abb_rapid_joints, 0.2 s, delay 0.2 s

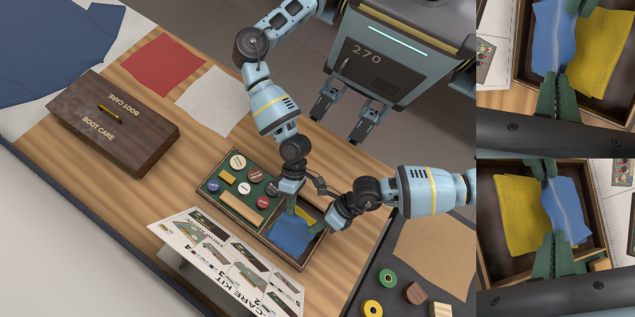R joints 100 19 -104 84 -125 39 -9, 607 12 75, 50 41 -76, 85 -7 52, 3. L joints 111 25 -117 88 64 -41 -18, 618 99 76, 49 -22 -84, -85 7 -52, 4. Torso joints 466. Base. Camera 926 -31 969, -37 -19 -91, -56 82 6
T_ROB_R: MoveAbsJ [100.4,18.5,-104.4,83.7,-124.9,39.2,-8.8], vmax, fine, tool0;
T_ROB_R: g_MoveTo 2.6;
T_ROB_L: MoveAbsJ [111.3,25.5,-117.4,87.6,64.0,-40.7,-18.1], vmax, fine, tool0;
T_ROB_L: g_MoveTo 3.7;
Set_torso [466.0];
Set_base [0.0,0.0,0.0];

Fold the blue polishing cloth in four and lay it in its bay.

T_ROB_R: MoveAbsJ [100.0,18.7,-104.3,84.3,-125.9,39.3,-8.1], vmax, fine, tool0;
T_ROB_R: g_MoveTo 2.8;
T_ROB_L: MoveAbsJ [111.0,25.7,-117.5,88.3,62.7,-40.9,-17.0], vmax, fine, tool0;
T_ROB_L: g_MoveTo 5.3;
